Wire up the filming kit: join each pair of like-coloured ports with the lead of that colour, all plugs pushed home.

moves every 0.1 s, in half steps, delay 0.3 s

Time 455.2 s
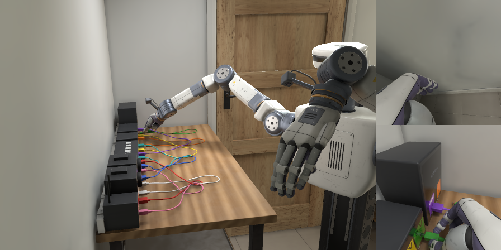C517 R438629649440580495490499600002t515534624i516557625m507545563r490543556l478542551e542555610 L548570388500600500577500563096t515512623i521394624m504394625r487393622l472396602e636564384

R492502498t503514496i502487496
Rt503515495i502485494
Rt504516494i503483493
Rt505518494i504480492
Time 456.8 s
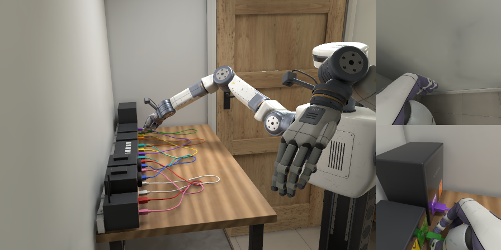C517 R437629648440580495491499600001t514535624i516557626m507545562r490543556l478542551e541556610 L548570388500600500577500563096t515512623i521394624m504394625r487393622l472396602e636564384

hold
R483508494
hold
hold
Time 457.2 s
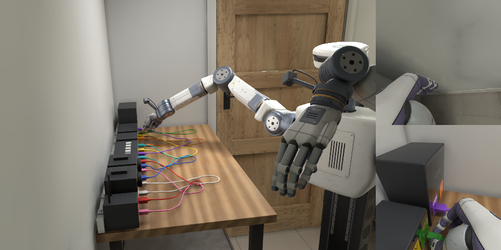C517 R436629648440580495491499600001t514536624i516557626m507545562r490543556l478542551e540557610 L548570388500600500577500563096t515512623i521394624m504394625r487393622l472396602e636564384

R489508496499498502500
R493508496
hold
R490508497
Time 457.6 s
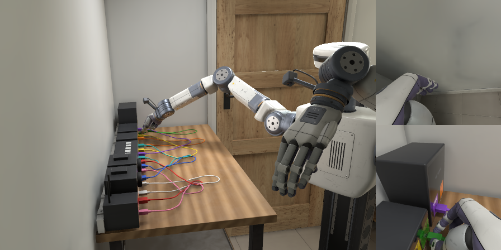C517 R436629648440580495491499600000t514536624i516557626m507545562r490543556l478542551e540557610 L548570388500600500577500563096t515512623i521394624m504394625r487393622l472396602e636564384

hold
hold
Rt504511496i502487495
Rt500501500i500499500
Rt500498500i500502500
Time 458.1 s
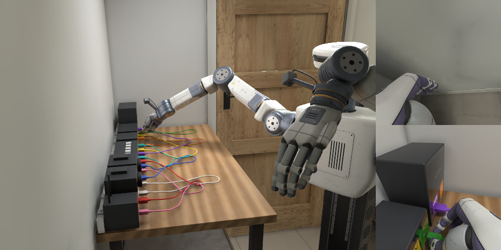C517 R436629648440580495490499600001t515536624i516557626m507545562r490543556l478542551e540557610 L548570388500600500577500564096t515512623i521394624m504394625r487393622l472396602e636564384

R493506496t500496500i499504500
Rt500494500i499506499m500500502r500499502l500499501
Rm500497504r500498506l501498505
Rt501498500i500503499m500500505r500499504l500499504
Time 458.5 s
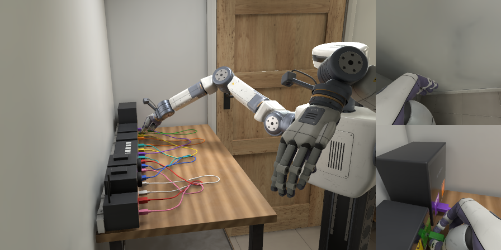C517 R435630647440579494490499599004t515534624i515560626m507545562r490543556l478542551e540557610 L548570388500600500577500564096t515512623i521394624m504394625r487393622l472396602e636564384

Rm500498505r500499503l501498504
Ri500499500m500500507r500499505l500499504
hold
R502500501m499501504r500500504l500501503
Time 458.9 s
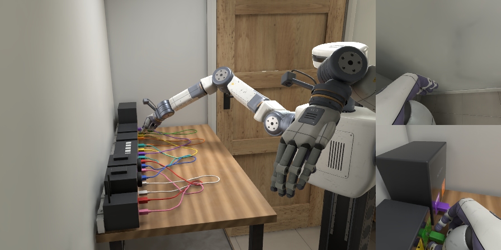C517 R435630647439579494490499599010t515529624i515565625m507544567r490541560l478540555e540557610 L548570388500600500577500564096t515512623i521394624m504394625r487393622l472396602e636564384

Rt500500501l501500502
R511502502499500506500m500500502
R523502505499496518500m500500501
R534504506497494524500
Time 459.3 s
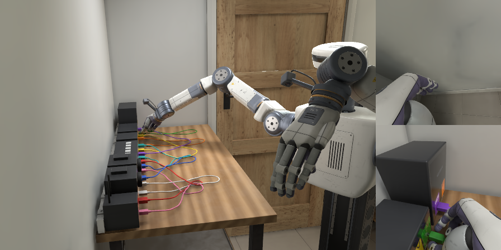C517 R435630647440579494490499599009t515529624i515564625m506543573r490540565l478539559e540557610 L548570388500600500577500563096t515512623i521394624m504394625r487393622l472396602e636564384

R536504506495492527500
R527506502495494523500
hold
hold
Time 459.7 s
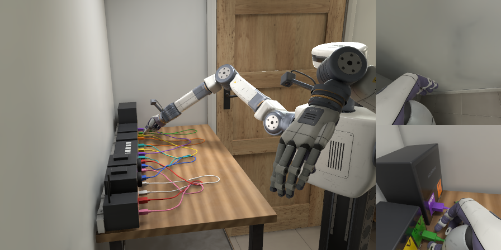C517 R441630648429570491487499599009t515529625i515564625m506543574r490540566l479539560e547556614 L548570387500600500577500563096t515512623i521394624m504394625r487393622l472396602e636564384

hold
R500500500
Rt500506500i501495500
R498500499
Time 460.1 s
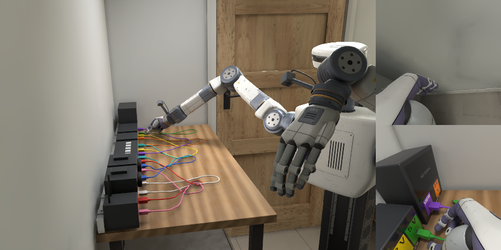C517 R442630648425566489485500599009t515529625i515564625m506543574r490540566l479539560e551557617 L547570388500600500577500563096t515512623i521394624m504394625r487393622l472396602e636564384

R498500496t500506500i501495500
R498502496t499506500i500495500
R498502499t499505500i500495500
R497500501t500506500i500495500
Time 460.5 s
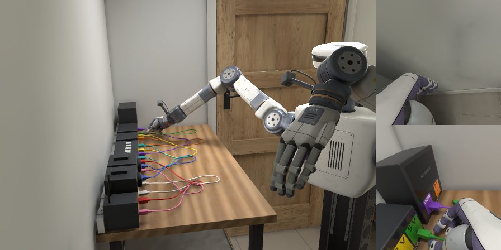C517 R442630648425566489485499599002t515534625i516560626m506543574r490540566l479539560e550557617 L548570388500600500577500563096t515512623i521394624m504394625r487393622l472396602e636564384

Rt500502499i500498499
R493498500t501512496i502489496m500500499r500500499l500501499
R490498501t502520492i503481492m500500497r500500497l500500497
R487498499t503524490i504476490
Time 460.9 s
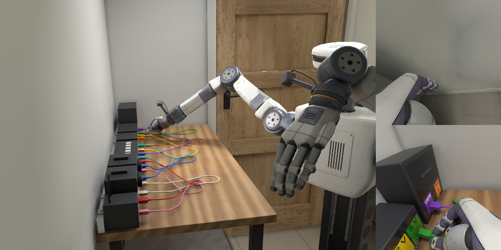C517 R441631648425566489485499599000t514538625i516557626m506543574r490540566l479539560e550558617 L548570388500600500577500563096t515512623i521394624m504394625r487393622l472396602e636564384

R484500495m500500497r500500497l501500497
Rm500500497r500500497l501501497
Rm500500497
R487504490m500500497r500500497l500500498
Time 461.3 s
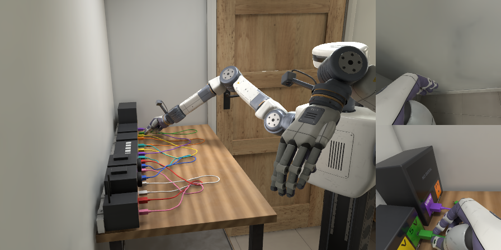C517 R441630649425566490486499599000t513541624i516556626m506543571r490540563l479539557e549558616 L548570388500600500577500563096t515512623i521394624m504394625r487393622l472396602e636564384

Rm500500497r500500497l500500498
hold
R485506486m500500497r499501498l500501498
R483508482
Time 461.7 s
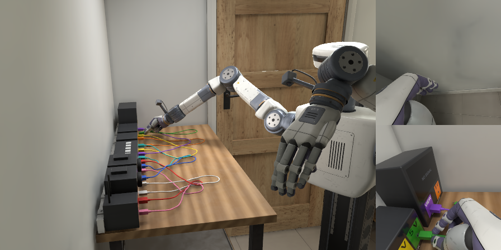C517 R441630649425566491487499599000t513541624i517556626m506544568r491540560l479540554e549558616 L548570388500600500577500563096t515512623i521394624m504394625r487393622l472396602e636564384

R482510480
R479512480m500501498r500501499l500501499
R476510481
R475508480
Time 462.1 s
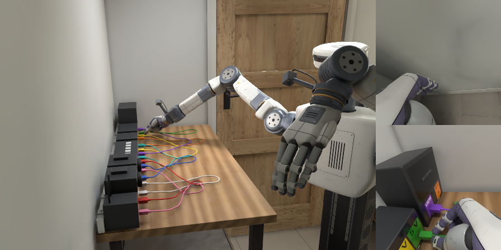C517 R441629649425566491487499599000t512541624i517556626m506544565r490541557l479541552e549558616 L548570388500600500577500563096t515512623i521394624m504394625r487393622l472396602e636564384

R478508482r500501499
R480508483
R484508488
R491506495
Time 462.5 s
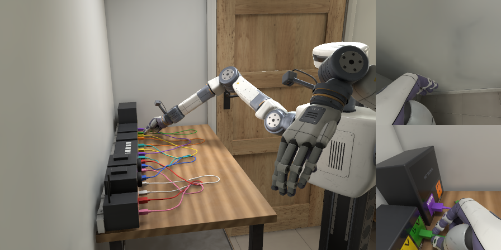C517 R440630648425566491487499599000t512541624i517556626m506545563r490542557l478541551e548558616 L548570388500600500577500563096t515512623i521394624m504394625r487393622l472396602e636564384

R497504498
hold
hold
hold
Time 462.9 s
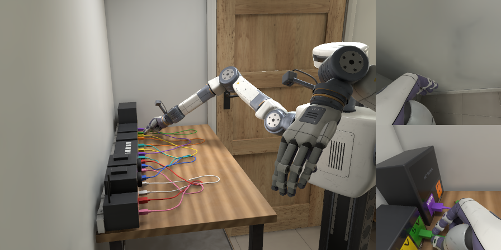C517 R440630648425566491487499599000t513541624i517556626m506545563r490542556l478541551e548558616 L548570388500600500577500564096t515512623i521394624m504394625r487393622l472396602e636564384

R496504495t504519492i502480491m500500501r500501500
R497502498t503505497i500494496m500499505r500499504l500499501
R498502499t502488500i499510499m500501507r500498508l501498505
R499502497t501483500i498516500m500499510r500499506l501498508
R504500498t501482500i497517500r500499503
R509496501t500490500i498510500m500499504r500500502
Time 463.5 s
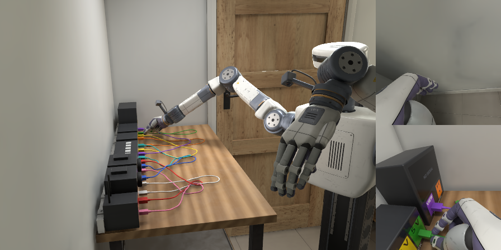C517 R440630648425566490486499599000t514539624i518555626m506544564r490542557l478541551e549558616 L548570388500600500577500564096t515512623i521394624m504394625r487393622l472396602e636564384

R517488503t500497500i499502500
R527478502r500500502l500500501
R534460497501500498500r500500502
R539450482500502496500
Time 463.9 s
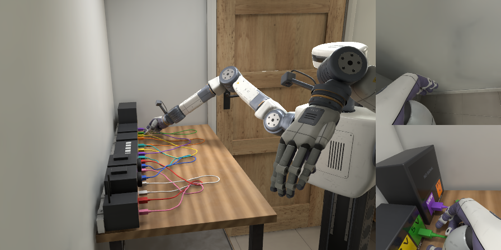C517 R441630648425566489485499599021t515522624i515572625m506543574r490541564l479539559e550557616 L548570388500600500577500564096t515512623i521394624m504394625r487393622l472396602e636564384

R537456447502502489500
R534474413502504485500e505430454
R526496394501504482500
R522512394502504480500
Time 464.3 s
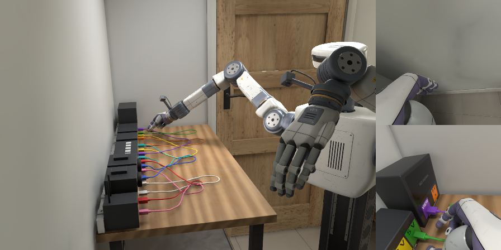C517 R447623647426567490486499599020t515522624i515571625m506543574r490541566l479539560e555550615 L547570388500600500577500563096t515512623i521394624m504394625r487393622l472396602e636564384

R517530410501502482500
R511538432501502487500
R507538453
R506530471499500497500
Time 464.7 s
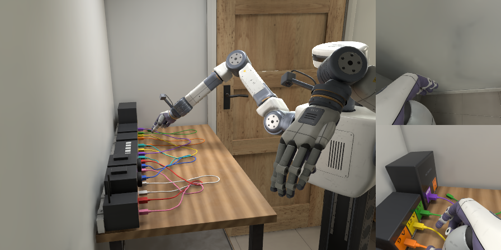C517 R453621628434575493489499599020t515522624i515571625m506543574r490541566l479539560e555539606 L548570387500600500577500564096t515512623i521394624m504394625r487393622l472396602e636564384

R504516486
R501506494
hold
hold
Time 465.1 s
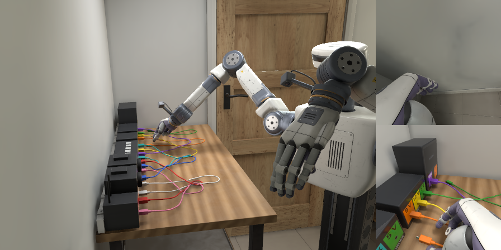C517 R455628617438579494490499599020t515522624i515571625m506543574r490541566l479539560e551540605 L547570388500600500577500563096t515512623i521394624m504394625r487393622l472396602e636564384

hold
R481518507498504499500t500504500i500495500
R467534513498506499500
R469540509t500504500i500495500
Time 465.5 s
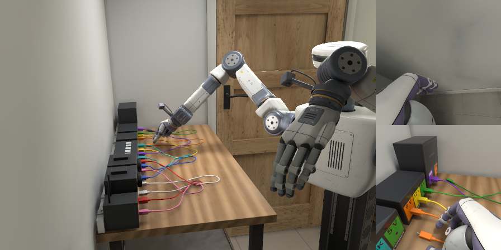C517 R456629616439579494490499599020t515522624i515571625m506543574r490541566l479539560e550540605 L547570388500600500577500563096t515512623i521394624m504394625r487393622l472396602e636564384

R484530504t500504500i500495500
R496516500t500504500i500495500
R501506498t500504500i500495500
Rt499504500i500495500
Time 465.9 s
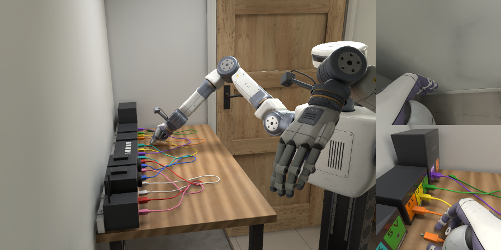C517 R450635618439579495492500600014t515526624i515567625m506543574r490541566l479539560e545545606 L547570388500600500577500563096t515512623i521394624m504394625r487393622l472396602e636564384

Rt499504500i500495500
Rt499504500i501494500
Rt499505500i501494500
Rt499505500i501493500
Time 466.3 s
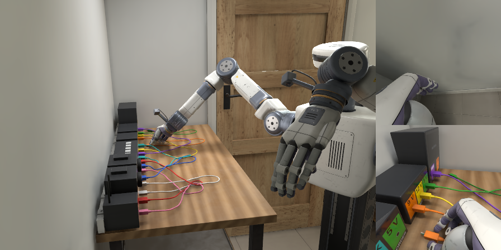C517 R450636618439579495492500600007t516531624i515561626m506543574r490541566l479539560e544547607 L548570388500600500577500563096t515512623i521394624m504394625r487393622l472396602e636564384

R500506500t499504499i500494498
Rt500511496i502488495m500500498r500500498l500500498
Rt501518493i504482491m500500497r500500497
Rt501520493i504482492m500500497l501500497
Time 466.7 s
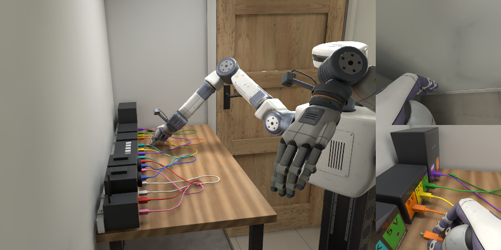C517 R450636618439579495492500600003t516533625i516557627m506543574r490541566l479539560e544547607 L548570387500600500577500563096t515512623i521394624m504394625r487393622l472396602e636564384

R499496502t500521492i502481492m500500497r500500497
R504484505t500520493m500500497r500500497l501501497
R508464510t502517494i499484493m500500497
R511446516503500499500t504510497i501489496m500500497r500500497l500500498
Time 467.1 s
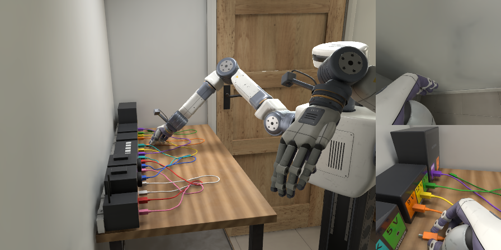C517 R451636618439579495492500600001t517533624i521555626m506543571r490540563l479539557e544547607 L548570387500600500577500563096t515512623i521394624m504394625r487393622l472396602e636564384

R510438534t504509498i501491497m500500497l500500498
R503446560504498500500m500500497r500501497l500500498
R494462587504496500500m500500497l500501498e516486496
R488484600506496501500t501510497r499501498l500501498e501504503
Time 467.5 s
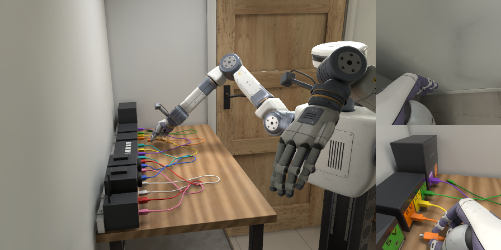C517 R452628620439579496492499600001t515534624i517556626m506544567r491540560l479540554e548543605 L548570388500600500577500563096t515512623i521394624m504394625r487393622l472396602e636564384

R485498606507498500500e491520511
R483502606507498500500i501490497m500501498r499501499l500501499e485528517
R483500609508496502500t501512496i502488496e479532515
R483500609508496502500t500514496i502485495m500501499r500501499e476536513
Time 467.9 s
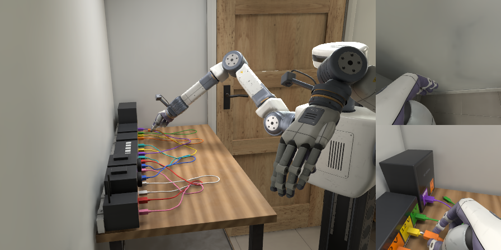C517 R451622638439579497490496599002t517533625i516557626m506544564r490541557l479541552e551539604 L548570388500600500577500563096t515512623i521394624m504394625r487393622l472396602e636564384

R483502609507498500500t501516495i503484494r500501499
R483502609507498500500t501517494i503482493
R480504603506498501500t501519493i503480492
R475508595506498501500
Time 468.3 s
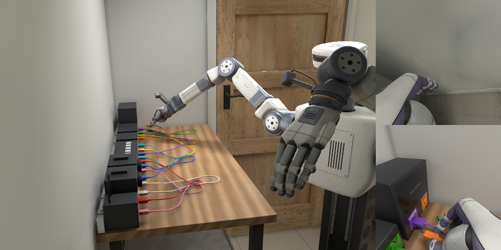C517 R447622660438579499487491599002t517534624i516557626m506545563r490542556l478542551e547546607 L548570388500600500577500563096t515512623i521394624m504394625r487393622l472396602e636564384

R468518572
R463528546503498502500
R464532520
R474524508503500499500
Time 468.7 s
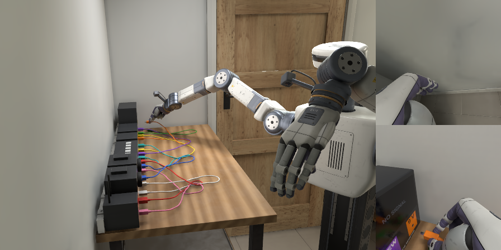C517 R443623680438579501486487598001t517534624i516556626m506545563r490543556l478542551e543559613 L548570388500600500577500563096t515512623i521394624m504394625r487393622l472396602e636564384

R485514502t500513496i502486495
Rt500508498i502491497
R499502502
hold
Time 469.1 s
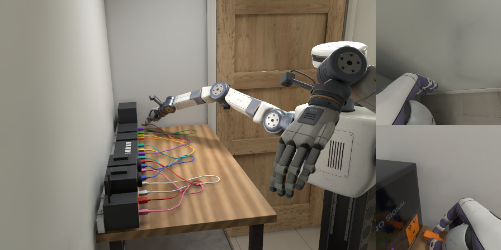C517 R437629685438579501485486598001t517534624i516556626m506545563r490543556l478542551e539575616 L547570388500600500577500563096t515512623i521394624m504394625r487393622l472396602e636564384

Rt500510497
R498500499
R492502498499498502500
R484502495500496504500
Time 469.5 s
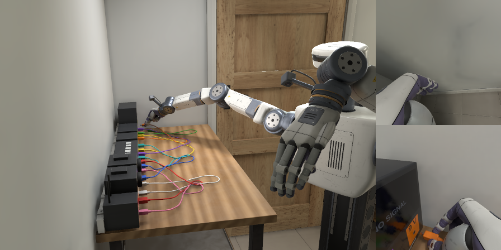C517 R437629685438579502485486598003t517533625i517556626m506545563r490543556l478542551e538577616 L548570388500600500577500563096t515512623i521394624m504394625r487393622l472396602e636564384

R483502497
R488500497
R494498499
R497496498
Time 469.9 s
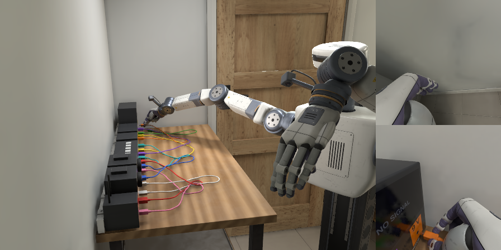C517 R434629684437577501484486598002t517533625i517557626m506545563r490543556l478542551e537578616 L548570388500600500577500563096t515512623i521394624m504394625r487393622l472396602e636564384

R497502501
R497506501
R496504500
R497498498
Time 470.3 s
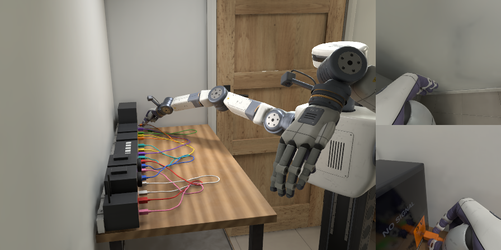C517 R433629684437577501484486598002t517533625i517557626m506545563r490543556l478542551e536581615 L548570388500600500577500563096t515512623i521394624m504394625r487393622l472396602e636564384

R495498497t500511497i501488496
R493502496t501513496i501486495
Rt501515495i502485494
Rt502517494i503483493
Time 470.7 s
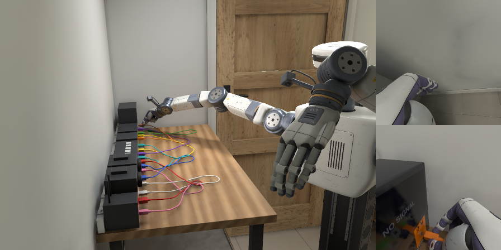C517 R433629684437577501484486598002t516534625i517557626m506545563r490543556l478542551e536581615 L548570388500600500577500563096t515512623i521394624m504394625r487393622l472396602e636564384

Rt502519493i503481492
hold
Ri504480492
R496502500t503523491i505477489
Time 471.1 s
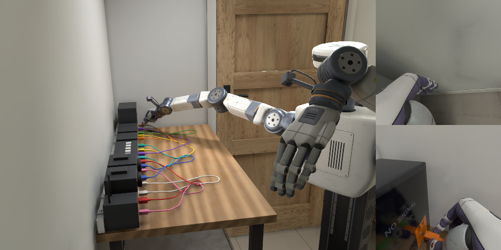C517 R432629684437577501484486598002t516534624i516556626m506545563r490543556l478542551e535582615 L548570388500600500577500563096t515512623i521394624m504394625r487393622l472396602e636564384

R492502498t503524490i505476488
R490504497i505475488
R489504496i505476489
R489506496
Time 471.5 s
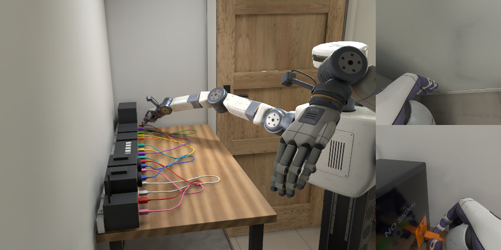C517 R432629684437577501484486598001t516534624i516556626m506545563r490543556l478542551e535582615 L548570388500600500577500563096t515512623i521394624m504394625r487393622l472396602e636564384

R489506496
R489506496
R487508494
R485508493
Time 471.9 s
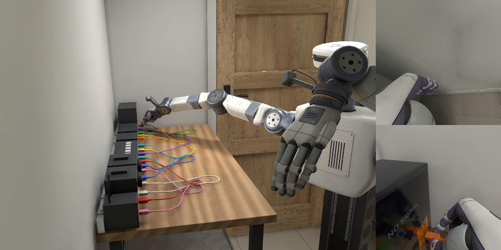C517 R431629684437577501484486598001t515535624i516556626m506545563r490543556l478542551e534584614 L548570388500600500577500563096t515512623i521394624m504394625r487393622l472396602e636564384

R485508491
hold
R486510492t508523491
R488510493
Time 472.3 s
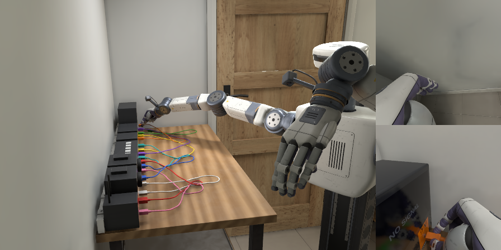C517 R431629684437578501484485598001t513535624i516557626m506545563r490543556l478542551e533586614 L548570388500600500577500563096t515512623i521394624m504394625r487393622l472396602e636564384

R493508496
R496508495t505523491i505475488
hold
hold
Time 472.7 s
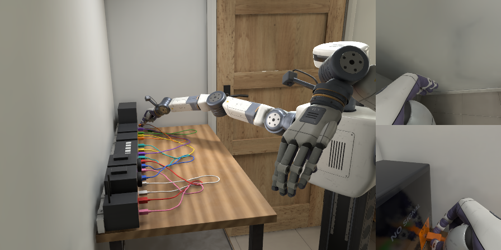C517 R431629684437578501484485598000t512535623i516557626m506545563r490543556l478542551e533587613 L548570388500600500577500563096t515512623i521394624m504394625r487393622l472396602e636564384

hold
Rt502512496i502487495
Rt501500500i500499500
Rt500498500i500502500
Rt500496500i499504500
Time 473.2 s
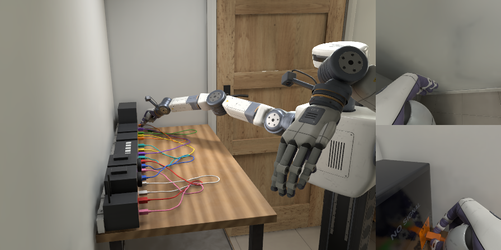C517 R431629684437577501484486598001t513535624i516557626m506545563r490543556l478542551e534585614 L548570388500600500577500564096t515512623i521394624m504394625r487393622l472396602e636564384

Rt501495500i499506499m500500502r500499502l500499501
R500500500t502495500i500506499m500497504r500497503l500499504
Rt502498501i500503500m500500505r500498506l500499503
Rm500500504r500499504l501499505
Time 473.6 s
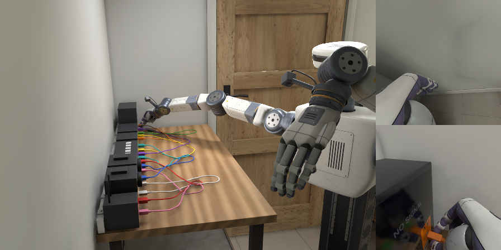C517 R430630683437577501484486598006t513532624i515561626m507545563r490543556l478542551e533586614 L548570388500600500577500564096t515512623i521394624m504394625r487393622l472396602e636564384

Ri500499500m500500503r500500503l501499504
Rm500501504r500500502l501499504
R502500501r500500502
Rm500501503r500500502
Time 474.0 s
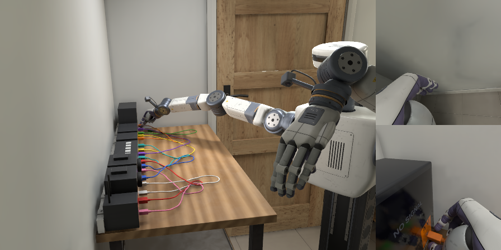C517 R430630683437577501484486598011t514529624i515565626m507544568r490540561l478540555e534585614 L548570388500600500577500564096t515512623i521394624m504394625r487393622l472396602e636564384

R506500501499498506500r500500502l500500501
R520504502498498515500m500500502r500500502
R528506508497500517500
R526504507496502514500m499499501
